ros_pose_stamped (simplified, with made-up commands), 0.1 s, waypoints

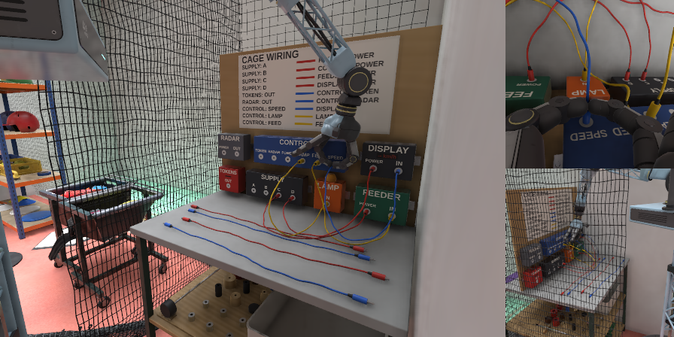R 817 237 199, -4 23 -97, -60 77 21, 0, tips 0 -15 159, 30 127 155, 0 7 161, -30 127 155. Base. Camera 227 -479 390, 38 90 -22, 92 -39 0
pose: {position: {x: 0.8167, y: 0.2369, z: 0.1992}, orientation: {x: -0.315, y: 0.942, z: 0.116, w: 0.019}}
gripper: {position: 0.0000}
thumb: {thumb_x: 0.0000, thumb_y: -0.0146, thumb_z: 0.1587}
index: {index_x: 0.0303, index_y: 0.1267, index_z: 0.1551}
middle: {middle_x: 0.0000, middle_y: 0.0073, middle_z: 0.1610}
ring: {ring_x: -0.0303, ring_y: 0.1272, ring_z: 0.1546}
base: {forward: 0.0000, left: 0.0000, turn_left: 0.000}

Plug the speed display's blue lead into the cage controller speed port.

pose: {position: {x: 0.8168, y: 0.2370, z: 0.2000}, orientation: {x: -0.315, y: 0.942, z: 0.114, w: 0.021}}
thumb: {thumb_x: 0.0000, thumb_y: -0.0126, thumb_z: 0.1577}
index: {index_x: 0.0303, index_y: 0.1254, index_z: 0.1564}
middle: {middle_x: 0.0000, middle_y: 0.0103, middle_z: 0.1600}
ring: {ring_x: -0.0303, ring_y: 0.1252, ring_z: 0.1566}
base: {forward: -0.0003, left: 0.0000, turn_left: -0.001}
